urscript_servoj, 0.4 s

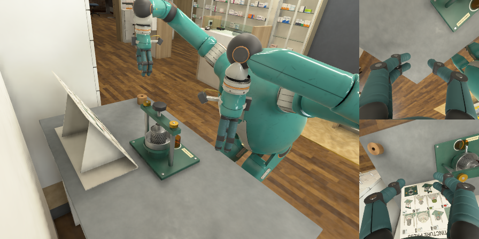R joints 155 78 -104 102 -58 92 141, 473 -222 277, 1 2 -100, 0 100 2, 58, tips 0 -38 145, 12 37 146, -12 37 147. L joints 130 93 -75 113 -65 102 -78, 429 289 250, 0 0 -100, -64 -76 0, 35, tips 0 26 145, 12 -25 146, -12 -25 146. Torso joints 376. Base. Camera 772 640 590, -43 -74 -52, -89 46 8
servoj([2.6978, 1.3681, -1.8213, 1.7866, -1.0114, 1.6082, 2.4647]) # right
rq_move(138) # right
set_thumb([0.000, -0.038, 0.145]) # right
set_index([0.012, 0.037, 0.146]) # right
set_middle([-0.012, 0.037, 0.147]) # right
servoj([2.2613, 1.6190, -1.3137, 1.9799, -1.1261, 1.7742, -1.3564]) # left
rq_move(185) # left
set_thumb([0.000, 0.026, 0.145]) # left
set_index([0.012, -0.025, 0.146]) # left
set_middle([-0.012, -0.025, 0.146]) # left
set_torso([0.376])
set_base([0.000, 0.000, 0.0000])

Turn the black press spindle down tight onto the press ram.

servoj([2.6653, 1.4745, -1.7891, 1.7954, -1.0576, 1.6746, 2.4178]) # right
rq_move(137) # right
servoj([2.2623, 1.6184, -1.3135, 1.9793, -1.1262, 1.7757, -1.3561]) # left
set_middle([-0.012, -0.026, 0.146]) # left
set_base([0.000, 0.000, 0.0001])
